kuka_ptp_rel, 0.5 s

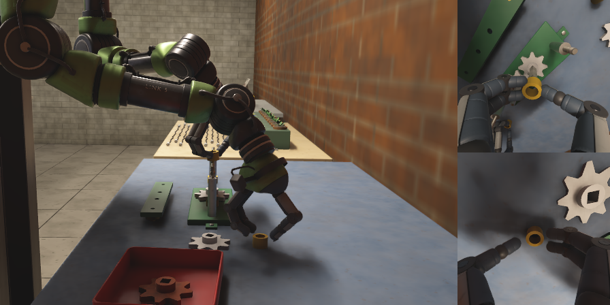R joints -6 -5 85 -33 -52 -125, 470 -226 18, 0 0 -100, -82 57 0, 36, tips 0 -27 129, 12 26 130, -12 26 131. L joints -44 -7 102 -40 -88 -100, 380 29 112, 0 0 -100, 80 60 0, 17, tips 0 17 128, 12 -17 130, -12 -18 130. Torso joints 815. Base. Camera 388 -1014 320, 3 98 -18, 100 -2 2

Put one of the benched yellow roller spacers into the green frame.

R: PTP_REL {A1 -0.03, A2 0.17, A3 -0.81, A4 -0.31, A5 0.54, A6 0.50}
R: GRIP(35.8)
L: PTP_REL {A1 -0.12, A2 1.05, A3 -10.18, A4 -0.72, A5 6.94, A6 6.00}
L: GRIP(2.4)
